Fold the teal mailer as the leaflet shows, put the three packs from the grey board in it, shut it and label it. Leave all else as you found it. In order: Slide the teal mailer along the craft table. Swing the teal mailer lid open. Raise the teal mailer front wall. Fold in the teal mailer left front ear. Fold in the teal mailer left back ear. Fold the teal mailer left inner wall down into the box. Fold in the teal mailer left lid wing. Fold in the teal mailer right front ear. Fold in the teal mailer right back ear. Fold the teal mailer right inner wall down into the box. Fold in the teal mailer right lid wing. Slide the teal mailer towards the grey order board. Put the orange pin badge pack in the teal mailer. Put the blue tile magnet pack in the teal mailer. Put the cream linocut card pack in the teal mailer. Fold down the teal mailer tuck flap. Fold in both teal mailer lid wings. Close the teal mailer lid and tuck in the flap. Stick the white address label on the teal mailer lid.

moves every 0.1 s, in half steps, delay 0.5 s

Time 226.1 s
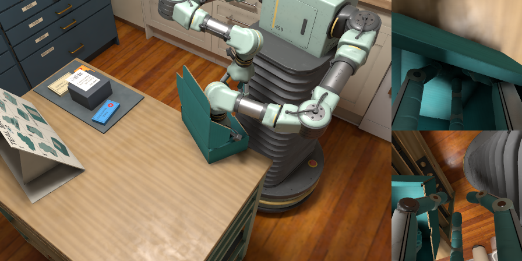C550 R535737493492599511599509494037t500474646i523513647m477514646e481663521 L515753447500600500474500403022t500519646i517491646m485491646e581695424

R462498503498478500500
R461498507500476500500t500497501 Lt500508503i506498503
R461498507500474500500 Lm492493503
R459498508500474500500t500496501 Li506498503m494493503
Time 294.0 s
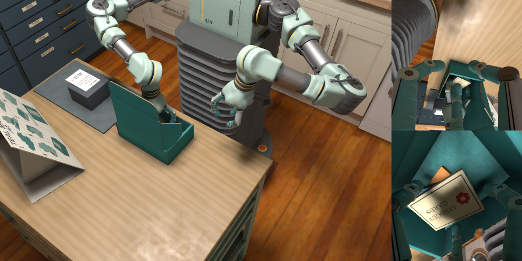C550 R461742463500600500542500591102t500434647i547527647m451529647e420667518 L522712443475597507523513404044t500530646i526485647m474485646e602680435

R468452621497536492500 L446448507456560506500
R462458636495540491500 L439440508448568507500
R459462641497542490500 L439440508446570505500
R452464634496544488500 L440440506446570503500
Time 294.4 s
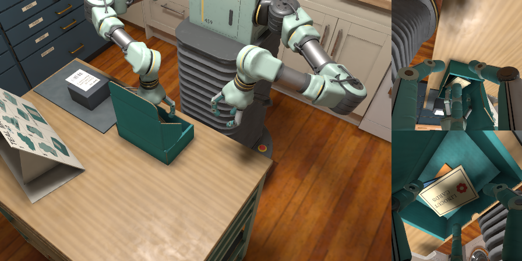C550 R461730463500600500542500591102t500434647i547527647m451529647e419659521 L522712443475597506523512403044t500530646i526485647m474485646e602679435

R428470611498546488500 L440440504445568499500
R402478580498546488500 L440440504443568496500
R375488547498546488500 L438440504442566492500
R362494523498544488500 L438442506440566490500
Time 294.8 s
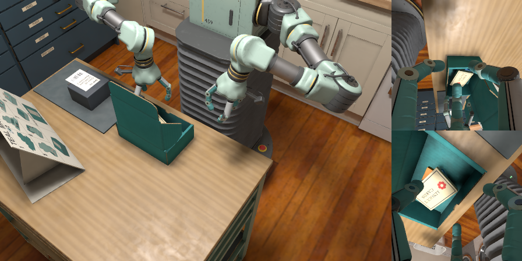C550 R457722481504600497558501581102t500434647i547527647m451529647e406656538 L514705443472596493492490401044t500530646i526485647m474485646e593672432

R354498510500542488500 L438442506440564486500
R361498503501540490500 L440442506439562484500
R397498502501528492500 L440440504439560480500
R444498502499516496500 L440440504438558476500
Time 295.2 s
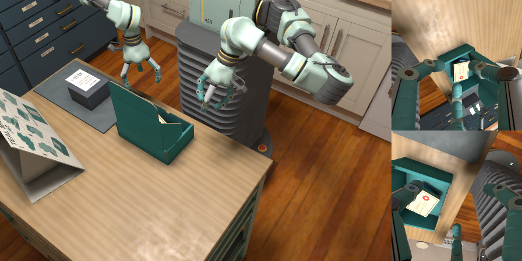C550 R445717497509599493576498565102t500434647i547527647m451529647e397658559 L505696443466591477457463418044t500530646i526485647m474485646e584662431

L440440504438556472500
L442442504437554470500
L442442504437554468500
R502496502 L444446504439550470500
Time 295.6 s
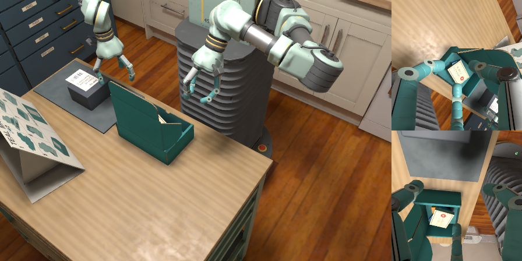C550 R423717499514599491589492546102t500434647i547527647m451529647e394661572 L494687443461583461430446453044t500530646i526485647m474485646e575651432

L460460503455536478500
L478476503
hold
L502494500
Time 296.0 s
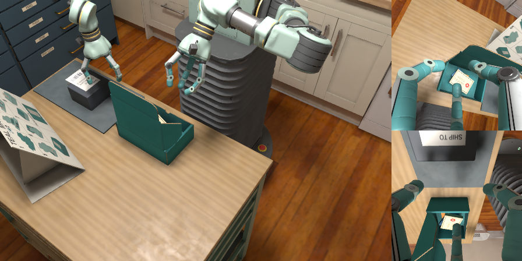C550 R418717499515598490590491542102t500434647i547527647m451529647e393661573 L483676443458572445413451502044t500530646i526485647m474485646e566637437

hold
hold
hold
hold
